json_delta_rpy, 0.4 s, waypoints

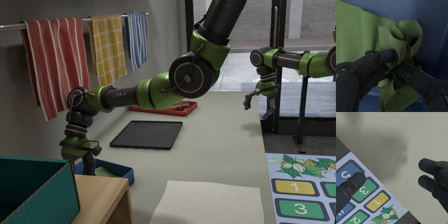R 359 -302 80, 37 0 -93, 93 1 37, 65, tips 0 -42 145, 12 41 147, -12 41 147. L 533 446 52, 2 -8 -100, -24 97 -8, 0, tips 0 8 145, 12 -5 147, -12 -5 146. Base. Camera -180 815 515, 65 -68 -33, -74 -67 -6

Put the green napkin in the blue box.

{"right": {"position": {"x": -0.2, "y": 0.4, "z": 0.2}, "thumb": {"thumb_x": 0.0, "thumb_y": 0.2, "thumb_z": 0.0}, "index": {"index_x": 0.0, "index_y": 0.1, "index_z": 0.0}, "middle": {"middle_x": 0.0, "middle_y": 0.4, "middle_z": 0.0}}, "left": {"position": {"x": -13.7, "y": 40.6, "z": 65.2}, "rotation": {"roll": -21.0, "pitch": -5.1, "yaw": 1.1}, "thumb": {"thumb_x": 0.0, "thumb_y": -15.5, "thumb_z": -7.5}, "index": {"index_x": 0.0, "index_y": 11.7, "index_z": -5.4}, "middle": {"middle_x": 0.0, "middle_y": 11.8, "middle_z": -5.5}}, "base": {"forward": 0.0, "left": -0.1, "turn_left": 0.0}}
